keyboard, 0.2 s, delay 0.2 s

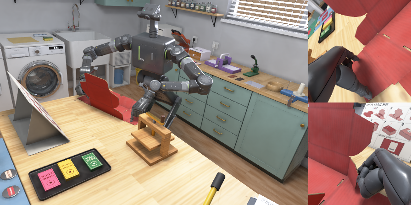R -373 695 1356, 46 75 -48, -37 -33 -87, 0, tips 21 44 80, 17 48 125, 6 44 75, -10 40 66, -22 39 60. L -33 727 1196, -1 100 -2, 72 2 70, 62, tips 13 7 124, 14 -94 127, 6 -45 63, -10 -43 56, -22 -42 52. Base. Camera 1522, 4 46 89, 100 -10 0

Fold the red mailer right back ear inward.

R> d16 r4 s8 i1 e3 j7 L> x15
